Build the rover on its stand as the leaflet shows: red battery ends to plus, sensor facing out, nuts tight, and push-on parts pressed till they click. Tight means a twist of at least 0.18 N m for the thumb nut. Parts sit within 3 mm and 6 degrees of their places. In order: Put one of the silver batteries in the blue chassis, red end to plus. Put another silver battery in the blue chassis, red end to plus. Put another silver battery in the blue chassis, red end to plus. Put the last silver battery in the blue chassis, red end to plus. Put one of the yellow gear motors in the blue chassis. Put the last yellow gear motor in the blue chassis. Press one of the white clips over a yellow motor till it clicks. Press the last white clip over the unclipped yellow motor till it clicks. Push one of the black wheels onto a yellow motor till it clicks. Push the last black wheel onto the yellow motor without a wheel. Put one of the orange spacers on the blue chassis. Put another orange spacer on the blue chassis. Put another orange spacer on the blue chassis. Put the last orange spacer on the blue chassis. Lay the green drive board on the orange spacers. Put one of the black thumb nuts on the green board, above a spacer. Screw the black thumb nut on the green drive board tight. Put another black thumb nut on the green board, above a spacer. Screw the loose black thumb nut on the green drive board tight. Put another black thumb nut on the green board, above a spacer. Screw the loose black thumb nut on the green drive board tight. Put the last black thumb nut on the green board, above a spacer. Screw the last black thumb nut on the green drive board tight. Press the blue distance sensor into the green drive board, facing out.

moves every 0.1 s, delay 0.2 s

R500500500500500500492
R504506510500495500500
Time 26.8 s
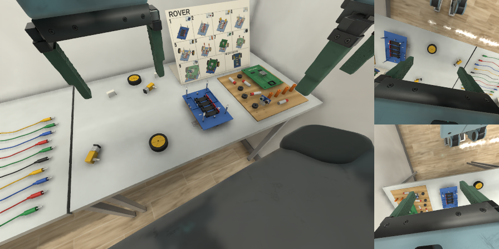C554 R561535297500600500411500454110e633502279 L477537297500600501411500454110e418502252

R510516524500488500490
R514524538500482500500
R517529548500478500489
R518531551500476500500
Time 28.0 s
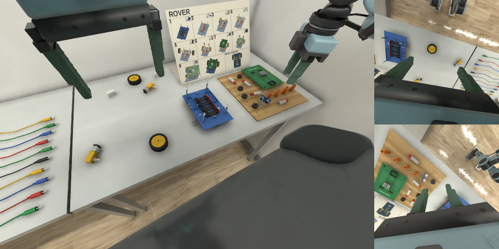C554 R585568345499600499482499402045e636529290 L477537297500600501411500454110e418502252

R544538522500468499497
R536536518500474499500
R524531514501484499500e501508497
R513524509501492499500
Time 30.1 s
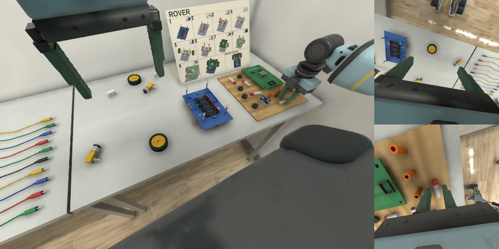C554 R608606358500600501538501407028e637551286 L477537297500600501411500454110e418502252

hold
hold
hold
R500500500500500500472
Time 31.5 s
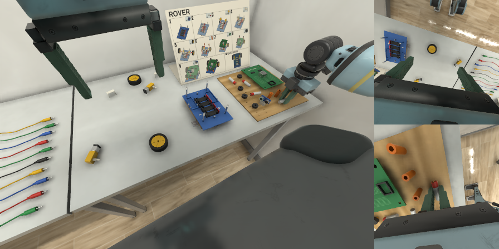C554 R608605358499600501537501407012e637551286 L477537297500600500411500454110e418502252

R453482484499499500500e496446511
R446491482499499501500e488433514
R442494482e478439519
R441494487
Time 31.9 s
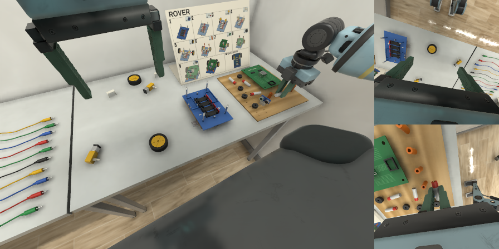C554 R594593354500600501538501408012e637537290 L477537297499600500411500454110e418502252

R440495492500499501500
R439495498
R438495503
R439495508
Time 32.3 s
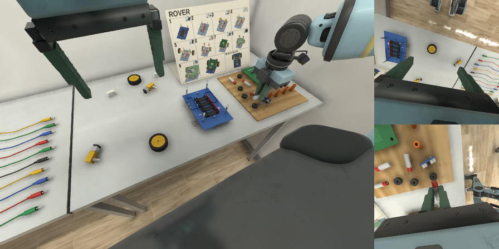C554 R568591348501600501539500408012e624513300 L477537297499600500411500454110e418502252

R440495511500499501500
R440496512
R441497513500499501500e451505522
R448501512e463517520
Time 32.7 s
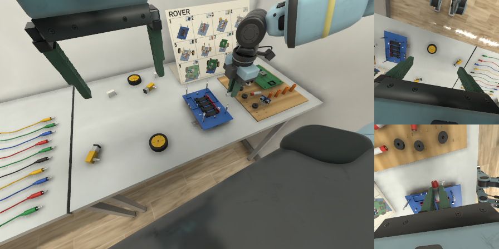C554 R542588351500600500540500408012e601503312 L477537297499600500411500454110e418502252

R462507507e476522516
R477511503e487520511
R490513501e496516507
R498512501e501512504
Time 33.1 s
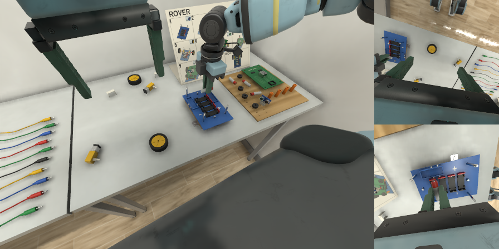C554 R520589355500600500541500409012e584508320 L477537297500600500411500454110e418502252

R501509501e503511503
R500506500
R500503500
R500501500
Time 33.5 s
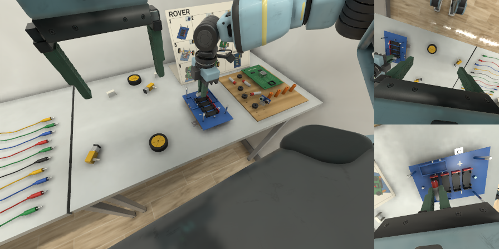C554 R518594355500600500541500409012e583514322 L477537297500600501411500454110e418502252

hold
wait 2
R500501500
R500502501
R500503501
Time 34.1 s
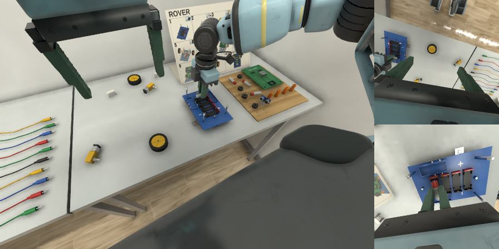C554 R518595355500600500540500409012e583515323 L477537297500600501411500454110e418502252

R500504500
R500504500
R500504500
R500504500
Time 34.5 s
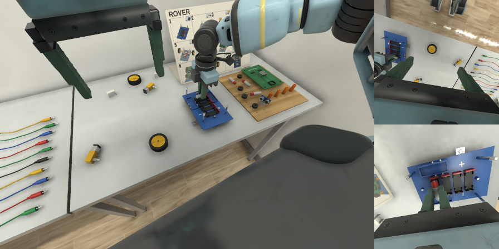C554 R518596356500600500540500409012e583515323 L477537297500600501411500454110e418502252

R500505500
R500506500501500500500
R500507500
R500506499
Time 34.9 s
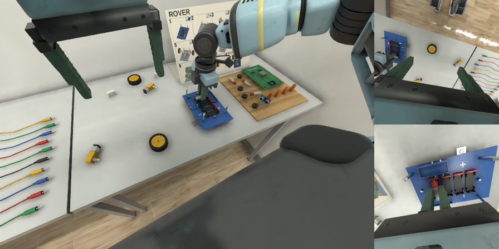C554 R518598356500600500540500409012e582516323 L477537297500600501411500454110e418502252

R501507499
hold
hold
hold
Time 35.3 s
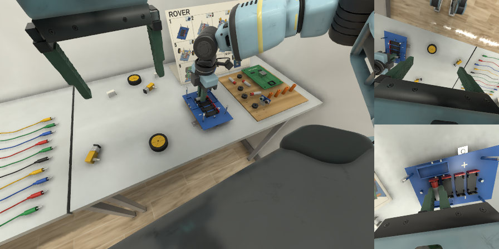C554 R518600356499600501540501408012e582517323 L477537297500600501411500454110e418502252

R500501499
R500500499499500499510
R500500500499500500506
R500499500500500500500
hold
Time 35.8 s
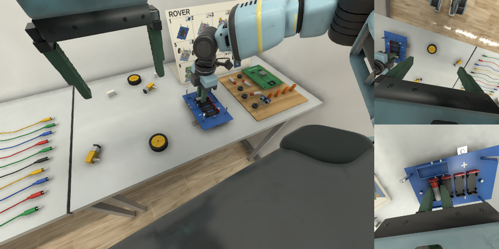C554 R518600355500600501540500408023e582517323 L477537297500600500411500454110e418502252

R500498500
R500490500
R500480501
R500472501
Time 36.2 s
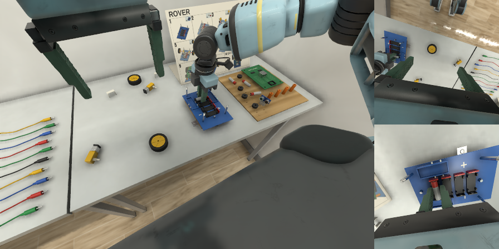C554 R518599355500600501540501408018e582516323 L477537297500600501411500454110e418502252

R500468500
R500471500
R500478500
R500488501
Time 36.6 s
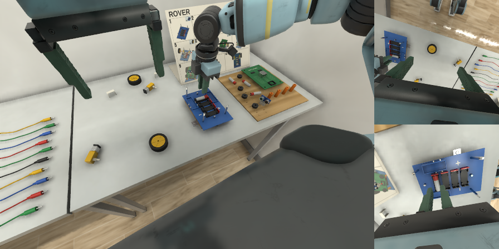C554 R518586356500600501540501409018e584512321 L477537297500600501411500454110e418502252

hold
hold
hold
hold
R502498500
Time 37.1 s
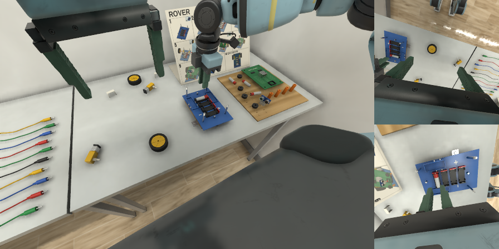C554 R518582356500600501540501409018e584509320 L477537297500600501411500454110e418502252

R506495501501499499500
R511491502
R515488502501498498500
R519485502502497498500e512489492
R522482502502496498500e514485489
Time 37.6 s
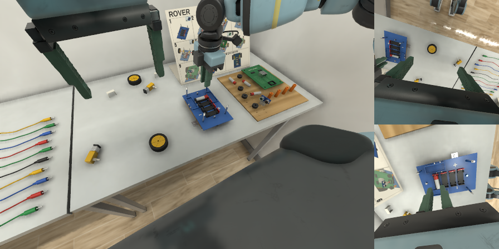C554 R521580356501600502541501409018e586508320 L477537297500600501411500454110e418502252

R525479501502496497500e517485487
R529478499502496497500e519486486
R532477497502496497500e522487484
R533476496501495497500e523488482
